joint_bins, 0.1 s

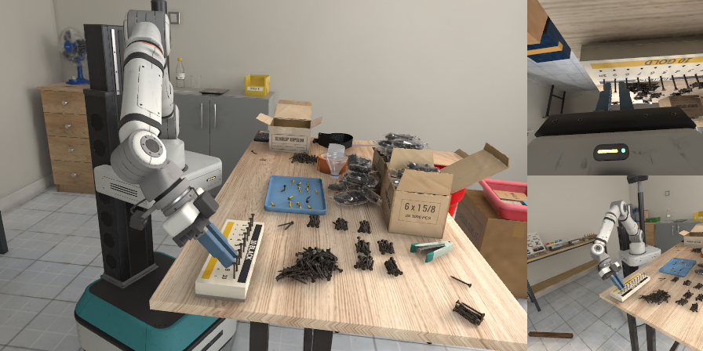R joints 47 45 81 53 52 -106, 622 -401 58, 60 28 -75, -43 90 -1, 12. Torso joints 339. Base. Camera 969 -876 412, -48 81 -33, 85 52 4

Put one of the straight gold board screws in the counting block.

127 124 125 115 133 130 29 128 128 128 128
